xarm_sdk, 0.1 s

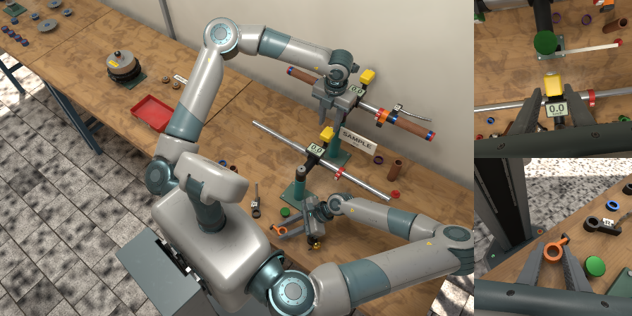R 299 -10 26, -53 47 -70, 66 75 0, 34. L 606 66 288, 1 0 -100, 13 -99 0, 44. Base. Camera -110 -372 1279, 34 47 -82, 73 -68 -9
right.set_servo_cartesian([298.7, -9.6, 25.5, -180.0, -45.2, 138.6])
right.set_gripper_position(223)
left.set_servo_cartesian([605.8, 65.6, 288.4, 179.9, -0.3, 7.5])
left.set_gripper_position(291)
base.move(0.0, 0.0, 0.0)

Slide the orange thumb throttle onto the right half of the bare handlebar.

right.set_servo_cartesian([298.1, -10.9, 54.9, -175.9, -45.1, 133.7])
right.set_gripper_position(156)
left.set_servo_cartesian([605.8, 65.5, 288.6, 179.9, -0.3, 7.5])
